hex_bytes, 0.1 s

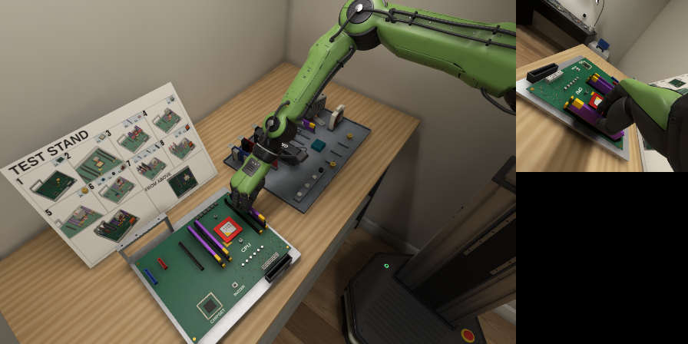R -32 666 426, -11 99 -11, -68 -16 -71, 1, tips 15 38 123, 24 55 126, 7 55 125, -10 43 56. Base. Camera 730, 0 78 63, 100 0 0

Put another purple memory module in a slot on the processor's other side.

7F77FF810800800800F7B8077D580E80482280880581C808800800800800800800
